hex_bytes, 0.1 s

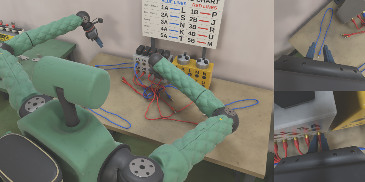R 118 1020 1326, 20 88 44, 92 0 -40, 12. L -263 899 1540, 41 91 8, 20 0 -98, 27. Base. Camera 1076, -2 65 76, 100 3 0

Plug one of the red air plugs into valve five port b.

8047F78028088017E7C097FF8047FB800800800C0A800800800
